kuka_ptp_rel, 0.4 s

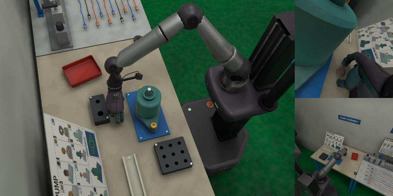R joints 30 47 32 78 17 56 -94, 603 19 873, 0 0 -100, 23 97 0, 52, tips 15 13 124, 23 80 126, 6 80 125, -10 40 66, -21 40 60. Torso joints 595. Base. Camera 686 576 2022, -17 -46 -87, -96 28 4

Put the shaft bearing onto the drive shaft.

PTP_REL {A1 0.05, A2 0.14, A3 0.01, A4 0.03, A5 -0.04, A6 -0.11, A7 -0.11}
GRIP(45.7)
SET_thumb({thumb_x -0.1, thumb_y 4.3, thumb_z -0.5})
SET_index({index_x 0.0, index_y -5.0, index_z -1.0})
SET_middle({middle_x 0.0, middle_y -5.8, middle_z -0.2})
